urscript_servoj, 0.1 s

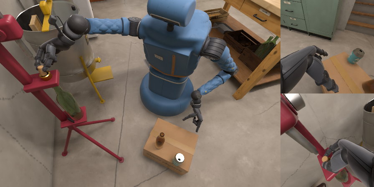R joints 132 44 -71 94 -135 103 -32, 789 -331 951, 85 17 -50, 4 -97 -25, 6, tips 18 32 123, 25 63 124, 6 45 63, -14 43 56. L joints -14 33 -17 125 -33 -61 145, 421 326 360, 58 -27 -77, -19 -96 19, 70, tips 17 13 122, 29 -104 124, 6 -44 75, -13 -40 66. Torso joints 12. Camera 978 211 1353, -52 -28 -81, -47 88 -1
servoj([2.3077, 0.7728, -1.2462, 1.6393, -2.3583, 1.7894, -0.5545]) # right
rq_move(239) # right
set_thumb([0.018, 0.032, 0.123]) # right
set_index([0.025, 0.063, 0.124]) # right
set_middle([0.006, 0.045, 0.063]) # right
set_ring([-0.014, 0.043, 0.056]) # right
servoj([-0.2434, 0.5837, -0.2931, 2.1823, -0.5760, -1.0701, 2.5348]) # left
rq_move(68) # left
set_thumb([0.017, 0.013, 0.122]) # left
set_index([0.029, -0.104, 0.124]) # left
set_middle([0.006, -0.044, 0.075]) # left
set_ring([-0.013, -0.040, 0.066]) # left
set_torso([0.012])

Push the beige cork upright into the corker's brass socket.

servoj([2.3042, 0.7804, -1.2454, 1.6523, -2.3573, 1.7917, -0.5498]) # right
rq_move(255) # right
set_thumb([0.024, 0.056, 0.114]) # right
set_index([0.023, 0.040, 0.114]) # right
set_ring([-0.013, 0.043, 0.056]) # right
set_index([0.029, -0.106, 0.124]) # left
set_middle([0.006, -0.044, 0.074]) # left
set_ring([-0.013, -0.040, 0.067]) # left
